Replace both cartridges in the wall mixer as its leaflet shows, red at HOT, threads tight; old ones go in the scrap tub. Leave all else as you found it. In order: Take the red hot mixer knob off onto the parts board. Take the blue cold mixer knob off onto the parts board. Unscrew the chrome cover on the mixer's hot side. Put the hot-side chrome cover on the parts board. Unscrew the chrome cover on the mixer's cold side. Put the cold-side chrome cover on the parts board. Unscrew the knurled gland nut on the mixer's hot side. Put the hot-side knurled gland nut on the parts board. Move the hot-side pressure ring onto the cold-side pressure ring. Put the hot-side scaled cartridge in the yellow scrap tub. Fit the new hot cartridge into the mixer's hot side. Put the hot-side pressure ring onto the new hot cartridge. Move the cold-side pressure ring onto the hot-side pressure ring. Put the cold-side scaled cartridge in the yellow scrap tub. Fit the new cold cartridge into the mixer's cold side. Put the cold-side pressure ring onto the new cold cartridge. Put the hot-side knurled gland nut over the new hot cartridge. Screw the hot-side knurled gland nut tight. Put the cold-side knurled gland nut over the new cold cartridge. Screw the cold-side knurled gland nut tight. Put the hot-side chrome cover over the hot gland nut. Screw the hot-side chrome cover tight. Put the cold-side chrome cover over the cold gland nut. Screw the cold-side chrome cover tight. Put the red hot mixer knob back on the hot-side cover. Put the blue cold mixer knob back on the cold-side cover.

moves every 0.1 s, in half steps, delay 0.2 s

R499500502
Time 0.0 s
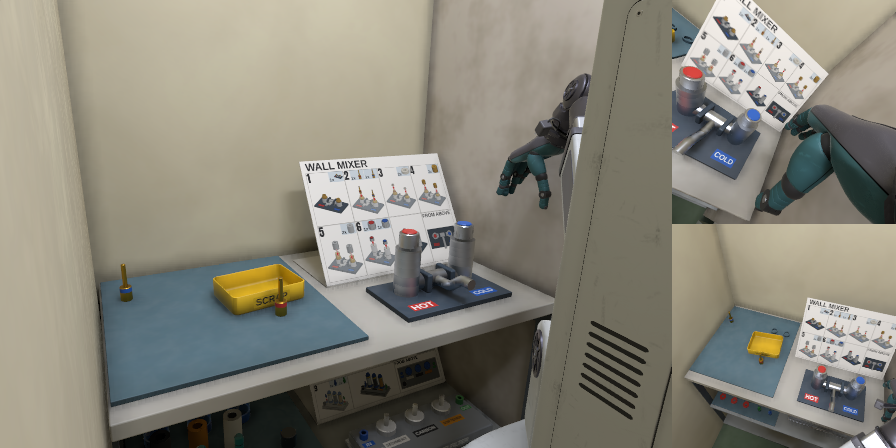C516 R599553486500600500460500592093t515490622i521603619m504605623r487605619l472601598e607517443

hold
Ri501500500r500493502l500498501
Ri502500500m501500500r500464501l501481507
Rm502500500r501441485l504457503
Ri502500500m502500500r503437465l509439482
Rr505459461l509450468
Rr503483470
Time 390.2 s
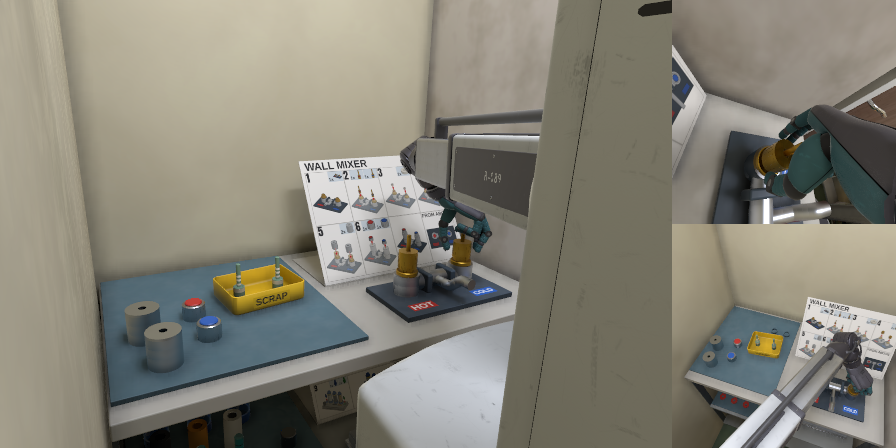C516 R575585500500600499600501508053t516514622i523582623m507582623r492529572l483530564e549533472

R499500497502398501500l500501502
R498500499502398501500l500501502
R500498500502396501500
R501498498502396501500
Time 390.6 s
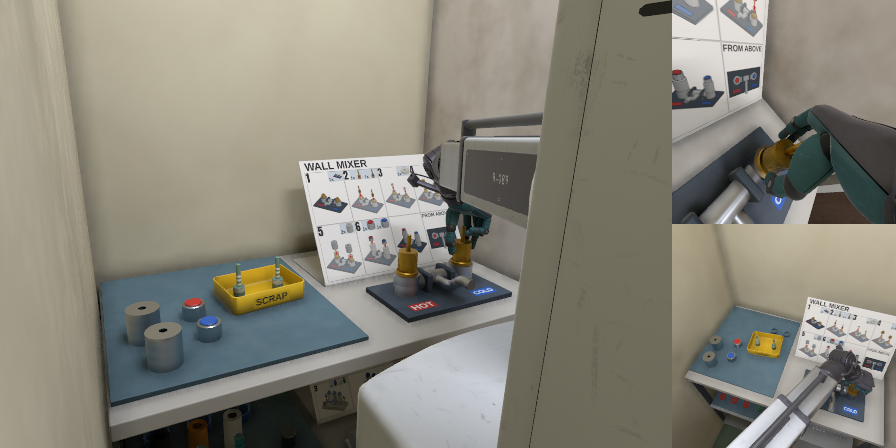C516 R575585499500600498560501580052t515514622i524581623m507581623r491531578l482532569e560532451

R503498499503396502500
R502500501503398502500t500502500i500496500m500497500
R502500501501398503500t500504500i500494500m500495500
R502500501501400503500i500494500m500495500
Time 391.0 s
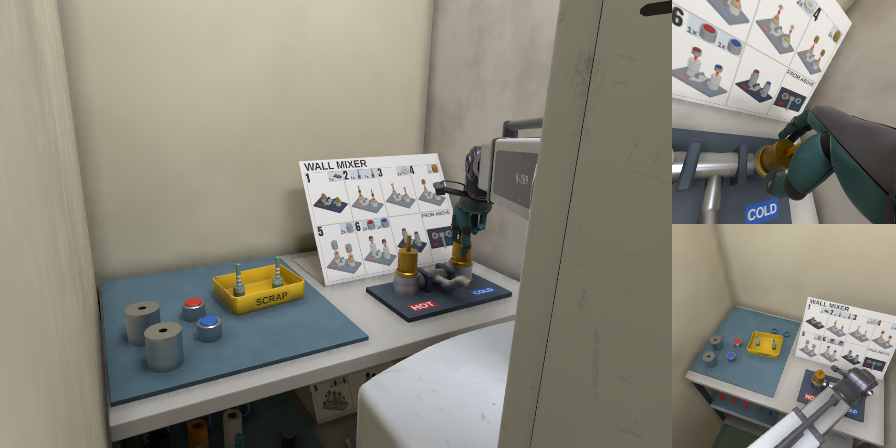C516 R575585499501600499499501600052t515514622i524581623m507581623r491531578l482532570e573532447

R502498501501408503500t500503500i500495500m500495500
R502498501501426503500t500502500i500496500m500495500
R499500502500448504500i500496500m500495500
R499500502498468503500t500502500i500496500m500494500
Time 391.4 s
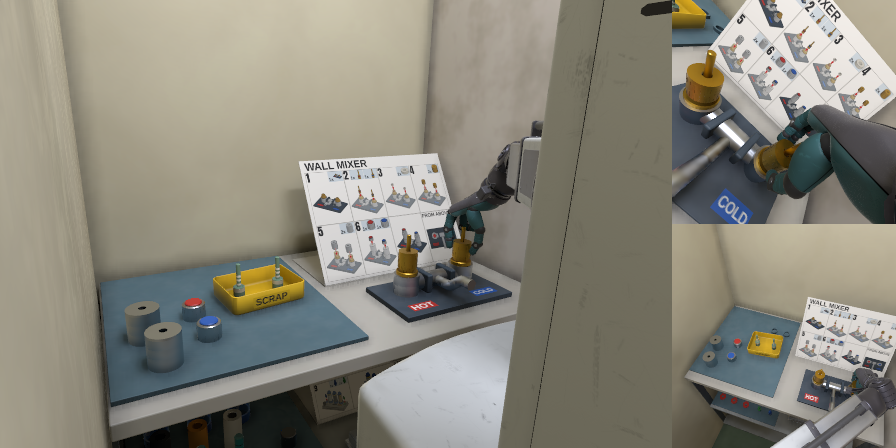C516 R575585499501600501432501573041t515518622i524574623m507574623r491531578l482532570e590532457

Rt500504500i500496500m499500500
Rt500504500i500496500
R500500500500500500500t500505500i500501500m500501499
Rt500501500i500499500m500498499
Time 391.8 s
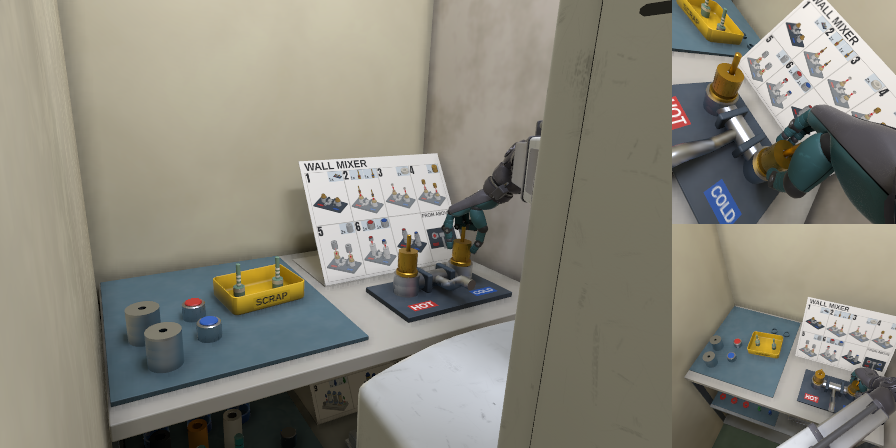C516 R575585499500600500422500563036t515520622i524571623m506573623r491531578l482532570e592532460

Rt500507498i499495499m500494498r500499498l501500500
Rt501515496i499489498m500490497r500499496l501500497
R500502500500506500500t502525492i498485497m500485496l501499496
R500500500500514500500t503530489i498483496m500483495r500499496l502499496
R500500500500526500500i497483496r500499496l502499496
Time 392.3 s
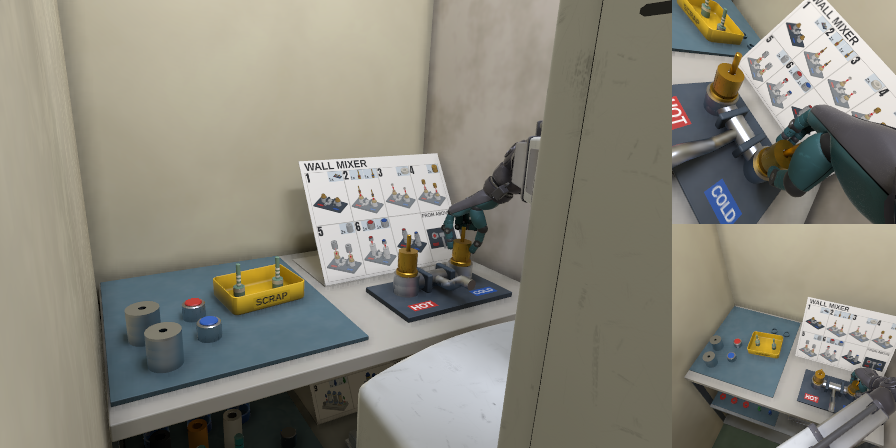C516 R575585499500600500423500563033t515523622i524570623m506572622r491531577l482532568e592533460

R499500502500540500500t505534486i497481495m499481493r500499496l501500496
R499500502500550500500t505531487i497482495m499482493r500499496l501499496
R499500502498556499500t505529489i497483496m499483494r500499496l501499496
R499500502500560500500t505533486i497481495m500481493r500499496l501500497
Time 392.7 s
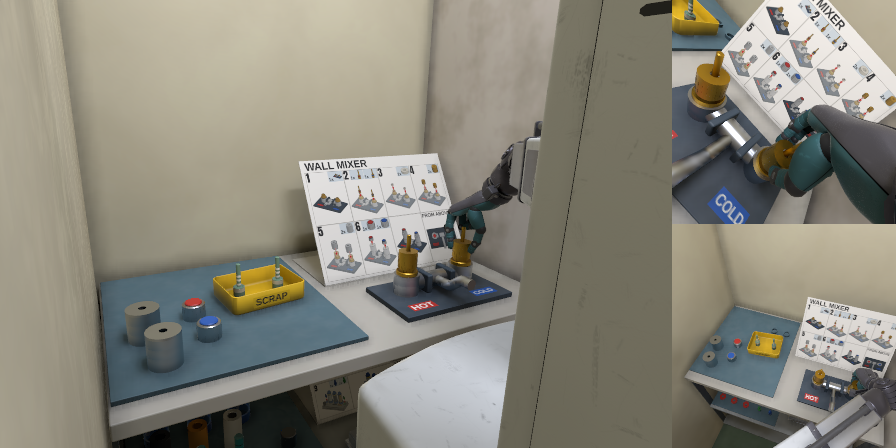C516 R575585499500600500443500582031t514524621i524569623m506571623r491530572l483531562e588533454

R499500502500560500500t505537484i497478494m500479492r500499496
R500500500500560500500t505541480i497476493m500477491r500499496l500501499
R499500502498560499500m499477490r500500496l500501499
R497502501499560497500t506540480r500500496l500500499
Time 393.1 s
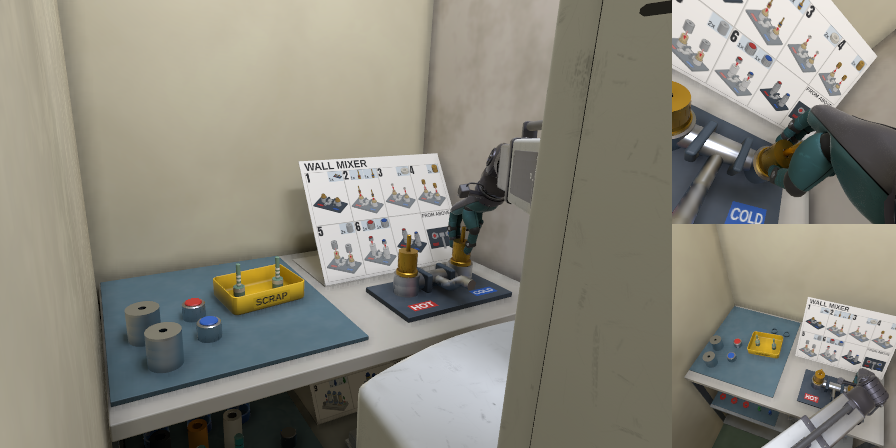C516 R575585499499600500482500598031t515524622i525569623m507571623r492528568l484531558e579532448

R499502502501560498500l500500499
R499500502500560500500
R499500502498558499500
R499502502498558499500t507540480r500501497
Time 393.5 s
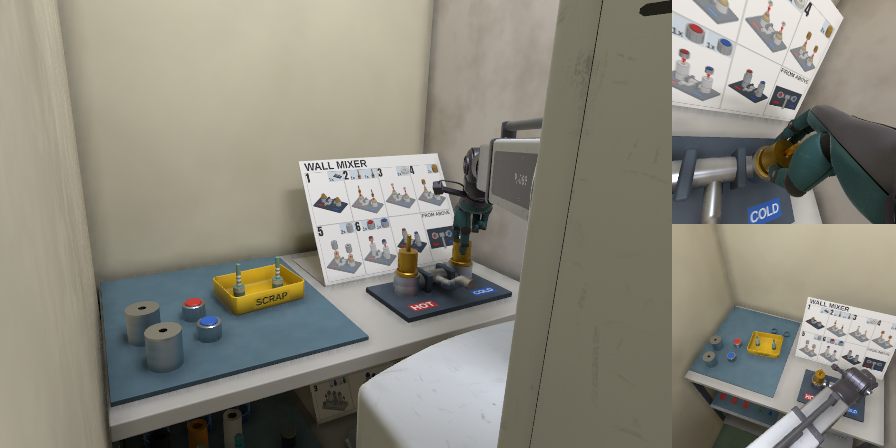C516 R575585499499600500520500598031t515524621i525569623m506571623r492528566l483531557e572532446

R499502502498560499500
R499500502498560499500
R499502502498560499500
R499502502498560499500
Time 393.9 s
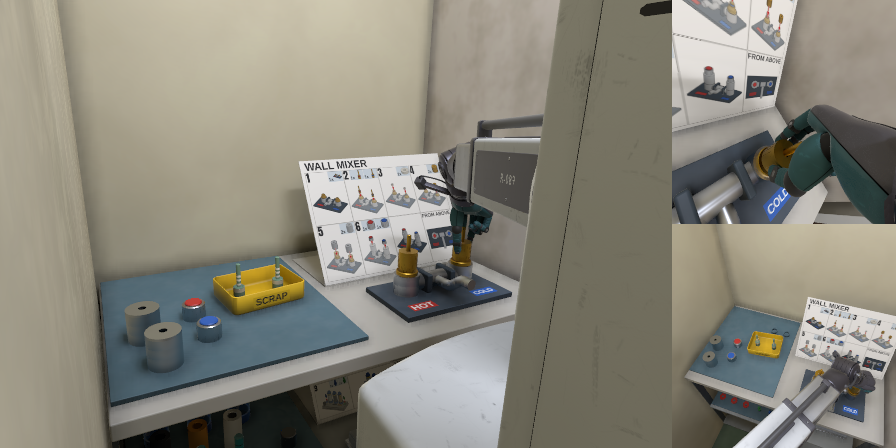C516 R575585499499600500559500580031t515524622i525569623m506571623r492529564l483531556e562532449

R500502500498560499500
R500502500498562499500
R500502500497562501500
R503502499497560501500t512540480m499476490
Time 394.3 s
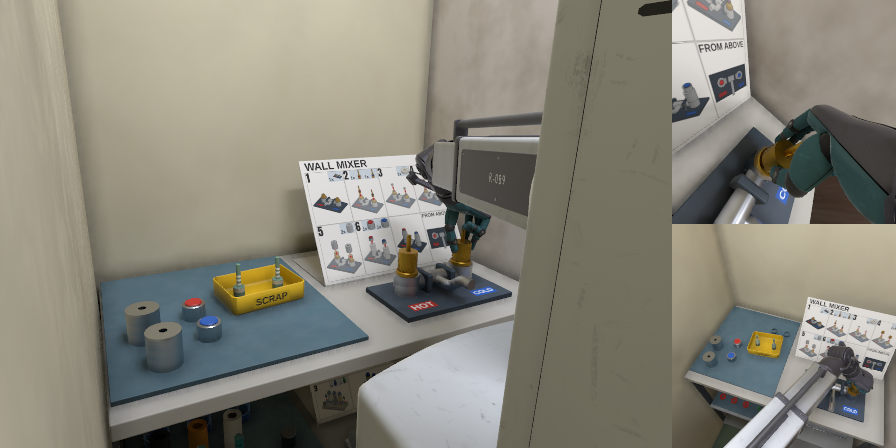C516 R575585500500600501590500543030t511525621i526568623m507572623r492529564l483531556e552533459

R503500499497554501500
R501500498498542499500t516540480m498475490
R500500500500490500500t520540479
hold
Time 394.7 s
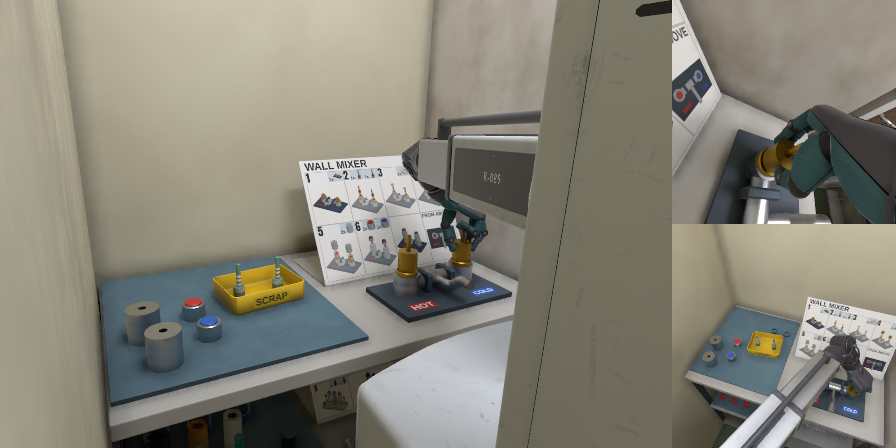C516 R575585500500600501600499509029t505525621i527566623m509572623r492529564l483531556e549533469

hold
Rt508539480i495479493m499475489
hold
Rt505529488i496485495m499482493r500500499
R500498496t502509498i499496499m499495499
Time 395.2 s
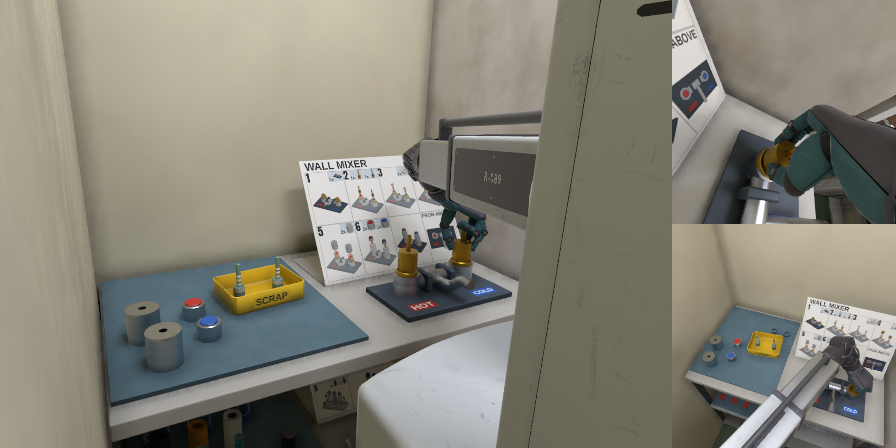C516 R575585500500600501598500520029t518525621i525566623m506572623r492529564l483531556e550533466

Rt500499500i501500500m500501500r499500500l499500500
Ri501500500r499500500l500500499
Ri500501500m500501500r500500499l501500500
Rt500500499r501500500l501500500
R500494500t500498500i499502500m500503500
R500480500t499493500i499506500m500506500r500500503l500499504
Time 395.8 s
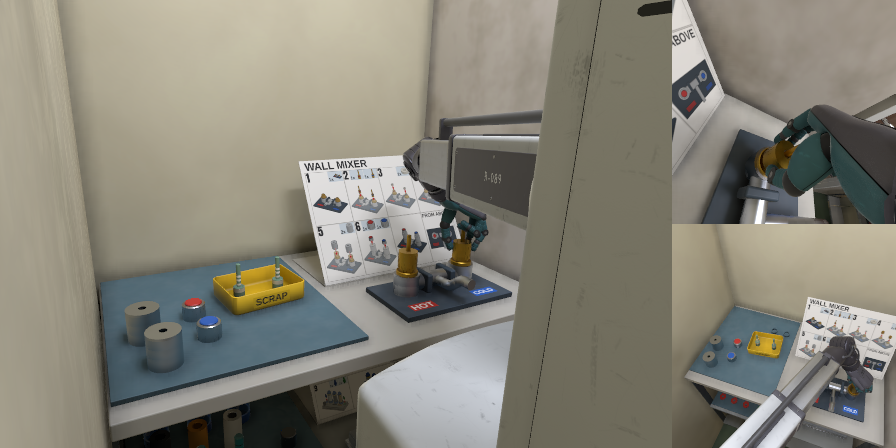C516 R575585500500600501598500519034t518522622i527569623m506574623r492529564l483531555e550533466

R500460500500498500500t498491500i497510499m500507499r499501507l500500508
R499436502500490500500t498495500i497509500m500504499r499501505l499501511
R497422501500480500500t498499500i498504500
R490428496500470500500t499498500i500504500m500503500r500502505l500501504
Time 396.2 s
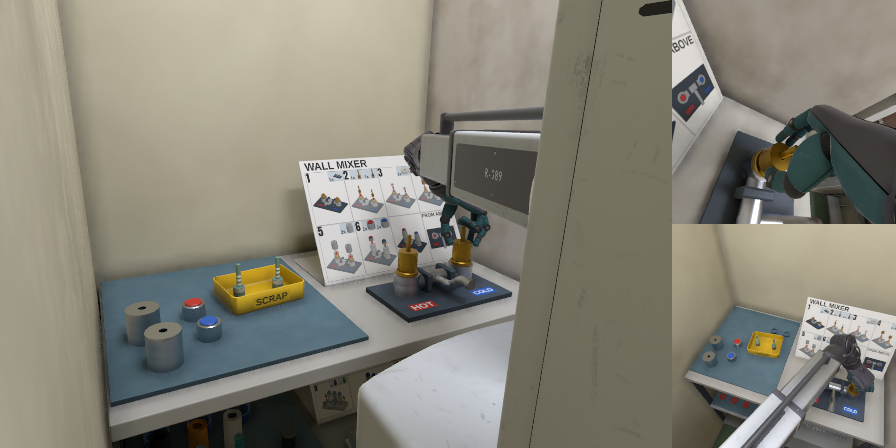C516 R575579500500600501598500520047t517516621i525576623m506580623r492529569l483530560e550526465

R476444490500462500500t499494500i500506500m500507500l500501502
R448466477500460500500t499493500i500507500r500501503l501501502
R424484467500460500500m500504500r500500503l500501502
R411500461500460500500l500501502
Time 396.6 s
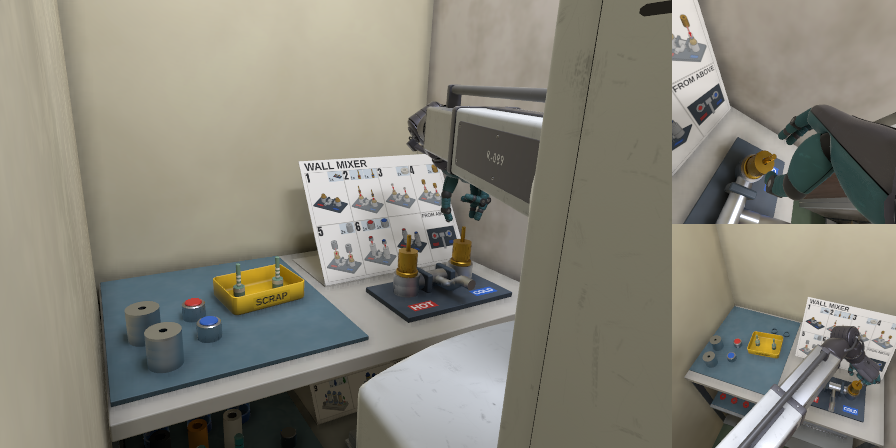C516 R571565498500600501591500542057t515512622i524583623m506585623r492531575l482532566e548515456

R406510458500460500500l500501502
R406514458499462502500r500500501l500500503
R406516458499462502500
R406516458499460502500l500500501
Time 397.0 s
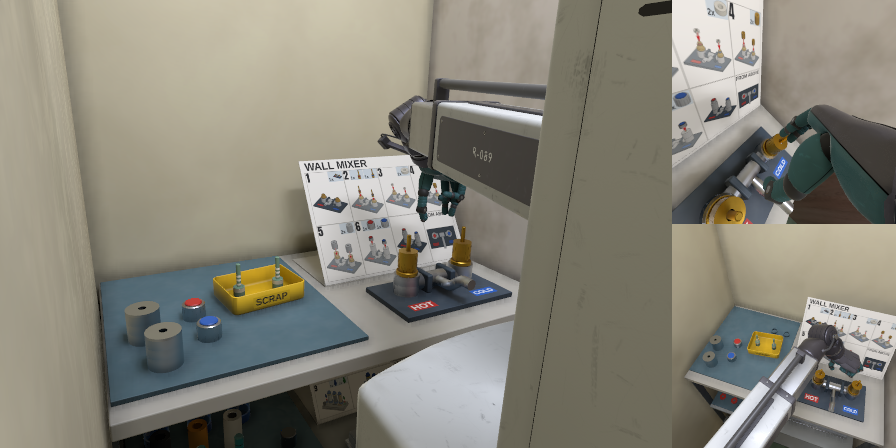C516 R555565491500600501577499564063t515509622i524586623m506587623r492531577l482533568e540516446

R406516458501460503500l500500501
R408514459501460503500
R408514459499460502500
R406516458499460502500
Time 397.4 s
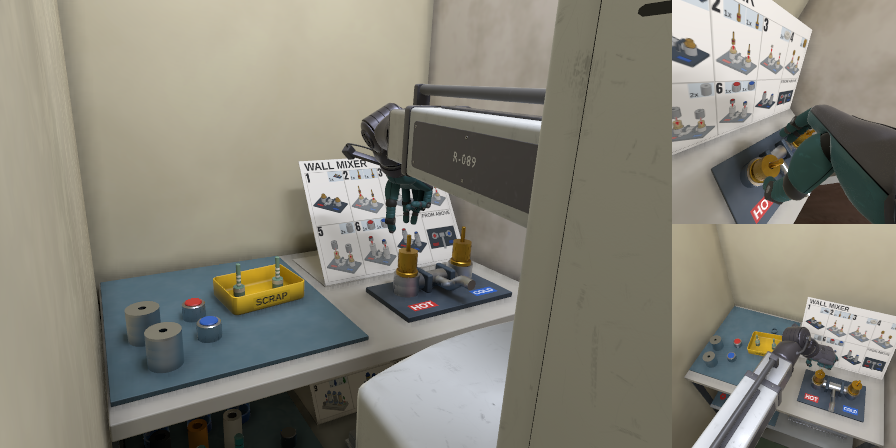C516 R533568481500600501553499585063t515509622i524586623m506587623r492531578l482532570e527519430

R406516458499462502500
R408516459499462502500
R405514460499460502500
R405514460499460502500
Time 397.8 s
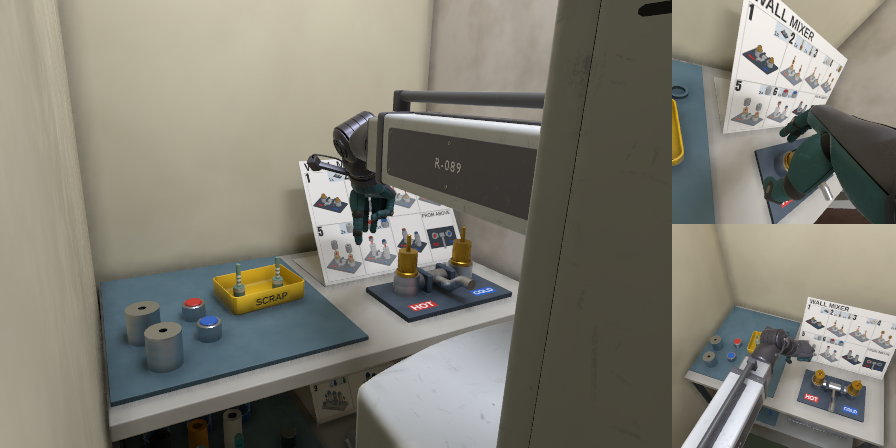C516 R513571472500600501527499596063t515509622i524586623m506587623r492531578l481532571e518521420

R406514458499460502500
R408516459499460502500
R407516461499460502500
R407516461499460502500
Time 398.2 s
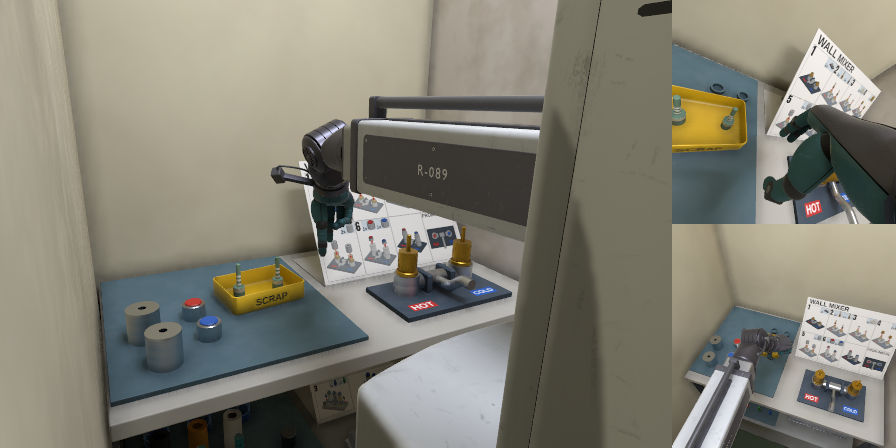C516 R493574463501600501498499600063t515509622i524586623m506587623r492531578l481532571e509524413

R405514460498460503500
R406514458498462503500
R406516458499462502500
R407516461499460502500
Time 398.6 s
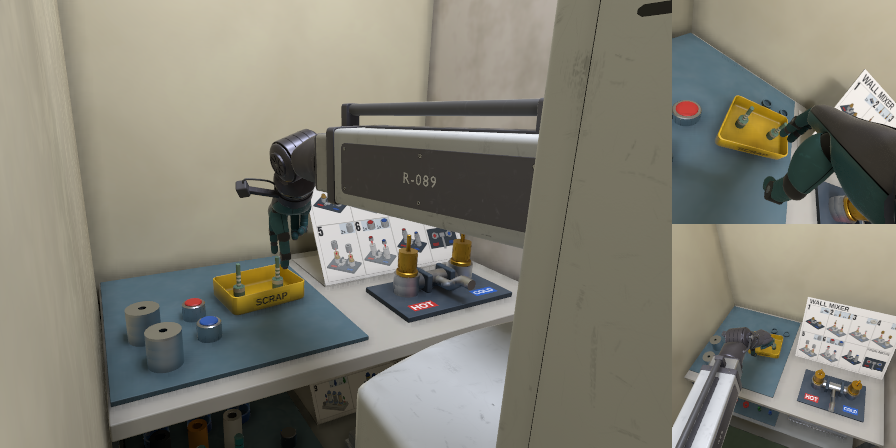C516 R473577454500600500470500595063t515509622i524586623m506587623r492531578l481532571e499526409

R407516461499460502500
R407514461499460502500
R405514460499460502500
R407514461498460503500
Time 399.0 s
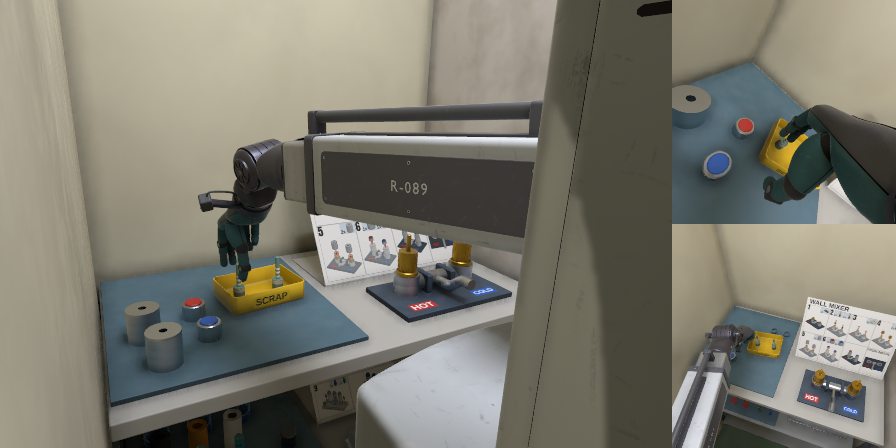C516 R453581445501600500444500583063t515509622i524586623m506587623r492531578l481532571e487529406

R407514461498460503500
R409514460499460502500
R416514465499462502500
R436510474499468502500
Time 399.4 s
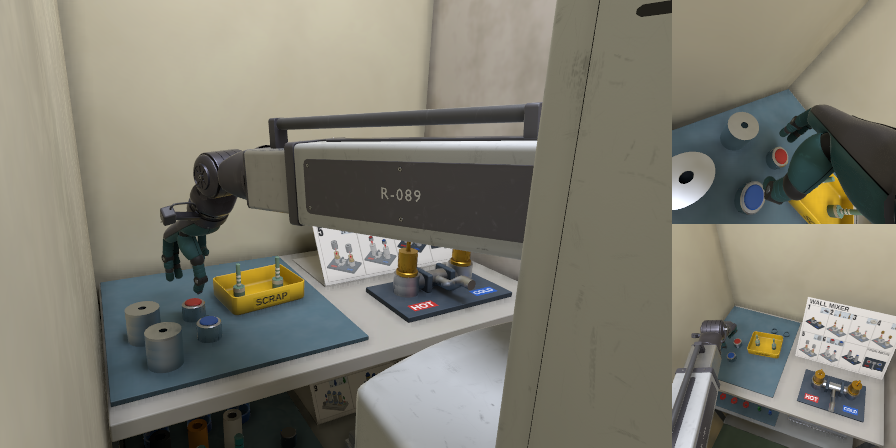C516 R435583438500600500425500566063t515509622i524586623m506587623r492531578l481532571e477530405

R456506484499476502500
R478504494
R494502499497496501500
hold
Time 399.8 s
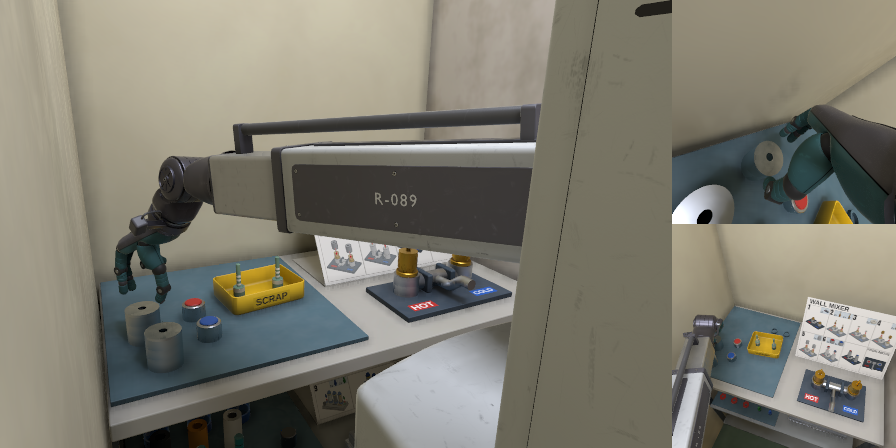C516 R421585431500600501411500545063t515509622i524586623m506587623r492531578l481532571e466533406

hold
R502500504
hold
R502500504
R504500505
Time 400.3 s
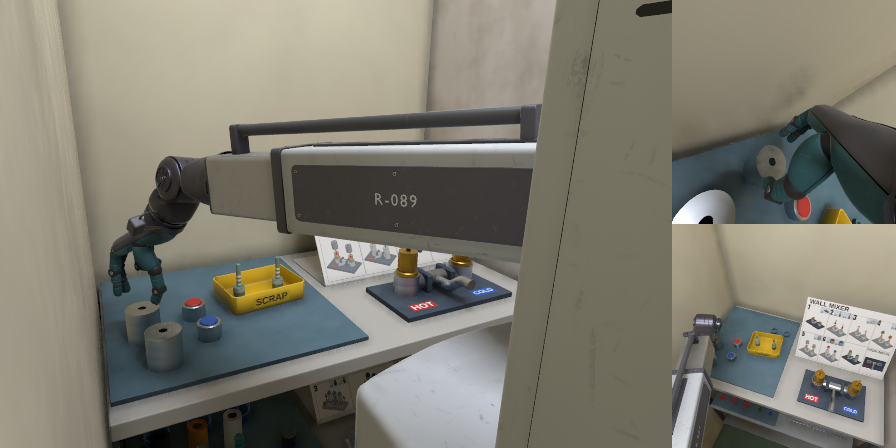C516 R420585431500600500411500545063t515509622i524586623m506587623r492531578l481532571e466533406

hold
hold
hold
R502508501
R503520499
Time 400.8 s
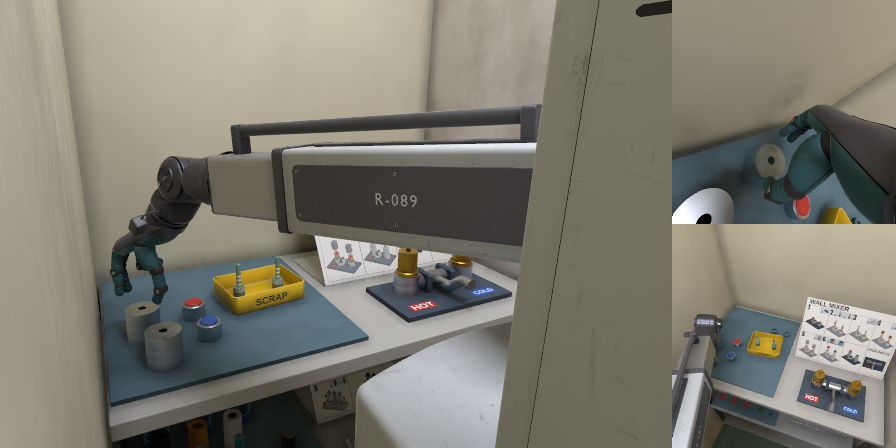C516 R421585431500600500411500545063t515509622i524586623m506587623r492531578l481532571e466533406

R503528499502498501500
R503532499i500497500m500498500
R502532501500500500500t500503500i500496500m500495500
R499530502
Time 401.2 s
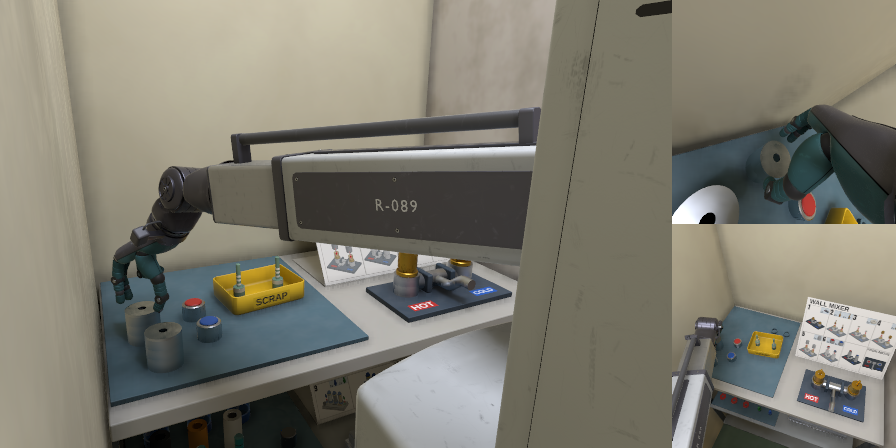C516 R421591431500600500410499544063t515509622i524586623m506587623r492531578l481532571e467537406

R499524502
R502516501t500499500i500498500m500499500
R502508501t501504500i500496500m500497500r500500499l501500499
Rt500499500i500499500m500500501r499500500l501500500
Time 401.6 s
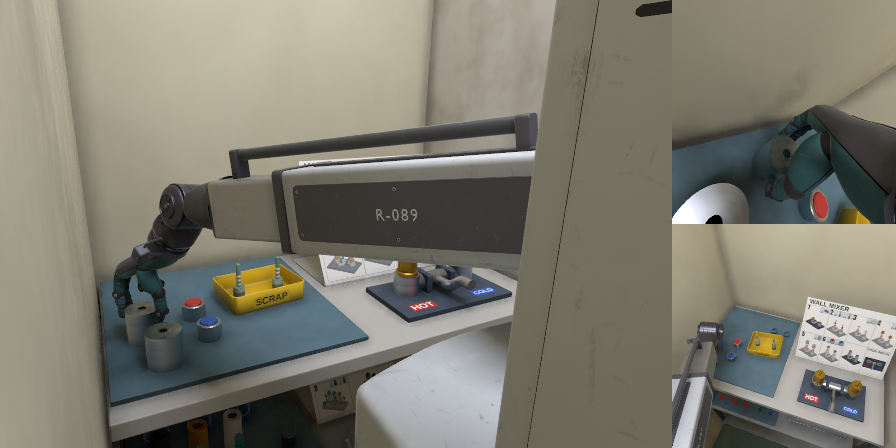C516 R421596431500600500410500544056t515511622i524582623m506582623r492531578l481532571e467542406

Rt500501500m500500501
Rt500504500i500496500m500497500r500500499l501500500
Rt501510500i500493500m500494499r500499496l501499497
Rt500501500i500496500m500496499r500501500l500500501
Rt500502500i500499500l500501501
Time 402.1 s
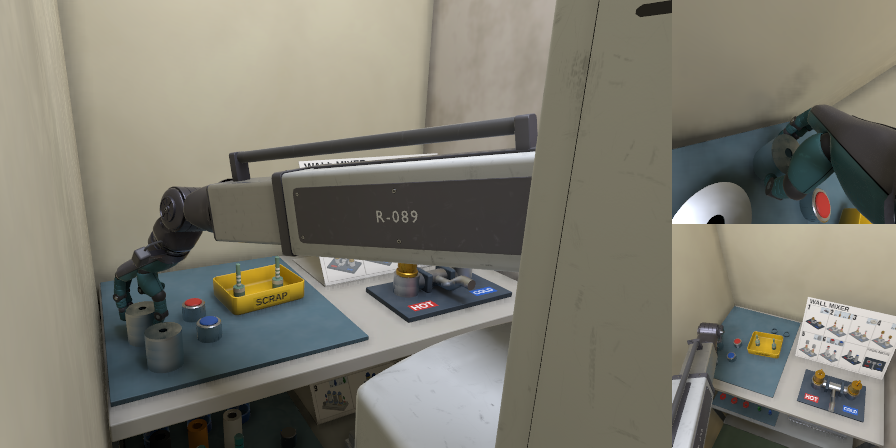C516 R421596431500600500410500544050t515514622i524578623m506580623r491531577l482532569e467542406

Rt500508499i499497500m500495499r500500499l501501500
Rt501515498i499494500m500493499r500499496l502499496
Rt501516497l502499496
Rt501516497i500491499m500491498r500499496l502499496
R501496503t501516497m500490498r500499496l502500496
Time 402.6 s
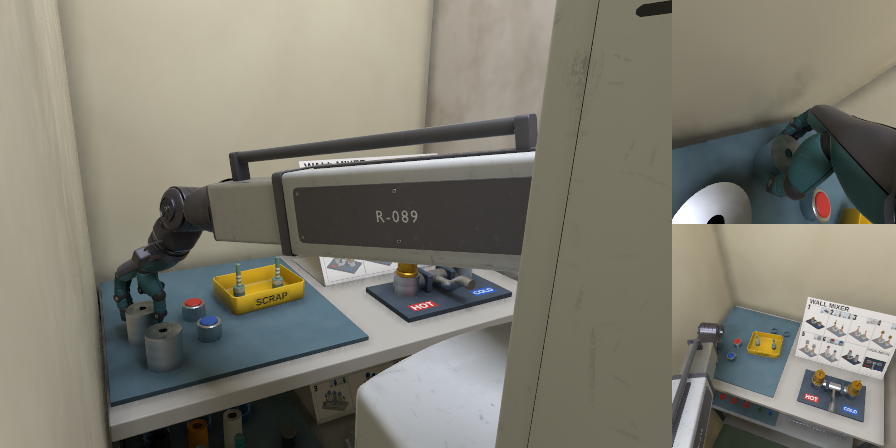C516 R421596431500600500410500544049t515515622i523577623m506579623r491531575l482531567e467542406

R501482503r500499496
R505466503r500499496l501499496
R516452508r500499496l500499496
R531444514500498500500
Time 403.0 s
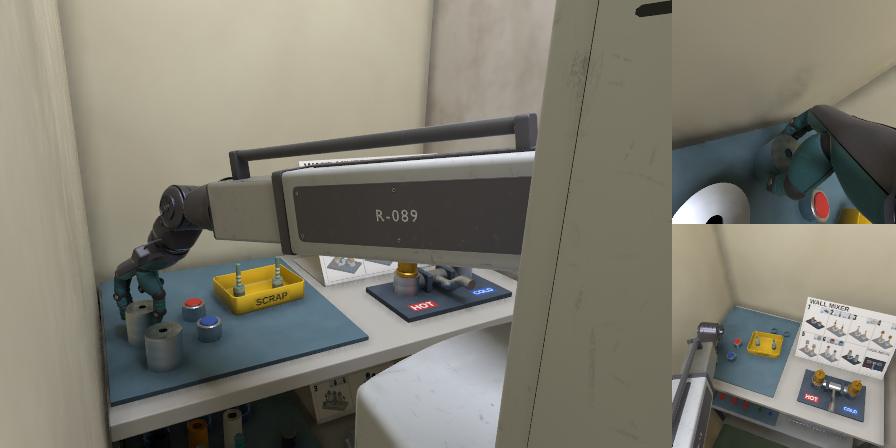C516 R421594431500600500410500544048t515515622i524577623m507578623r492530572l484531563e467539406

R557446526r500499496l500500498
R581456536r500499496l500501498
R596468543498498499500
R599474545r500500496
